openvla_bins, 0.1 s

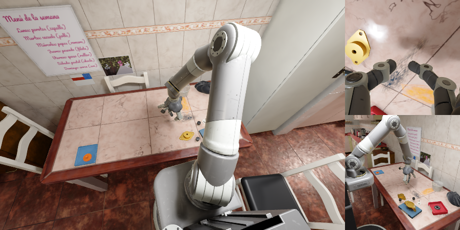R 9 7 962, 0 58 82, -66 -61 43, 22, tips 0 -24 176, 30 123 158, 0 21 178, -30 124 157. Base. Camera 902, 0 -58 -82

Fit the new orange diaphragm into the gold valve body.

110 135 123 127 130 130 36 128 128 128 128 128 128 128 128 128 128 128 128 128 128 128
